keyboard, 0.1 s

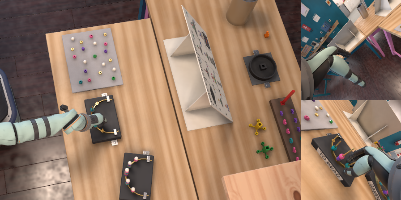R -37 1824 635, 0 100 0, 91 0 41, 17, tips 12 23 104, 20 54 105, 5 52 105. L -310 1559 1345, 0 100 0, -94 0 -34, 81, tips 13 10 103, 18 -89 104, 3 -90 105. Base. Camera 1874, 9 92 38, 100 -9 0

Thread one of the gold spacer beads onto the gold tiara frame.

R> a1 r1 z3
